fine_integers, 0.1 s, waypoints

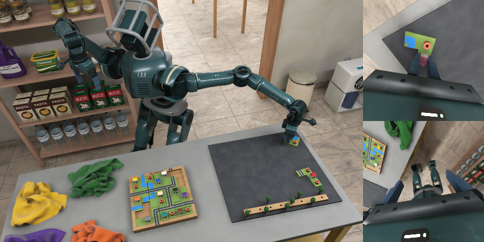R 350 -42 405, 0 0 -100, 0 -100 0, 110. L -124 759 33, 0 -1 -100, 99 11 0, 17. Base. Camera 914 901 1090, -57 -45 -69, -56 83 -8
34966,-4176,40532,-31406,1,-4,11000,-12391,75851,3278,20971,23362,-76,1715,0,0,0

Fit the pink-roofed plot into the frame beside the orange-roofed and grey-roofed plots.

34980,-4180,40575,-31405,2,-2,11000,-12348,75845,5545,21047,23305,-126,17,10,-12,0
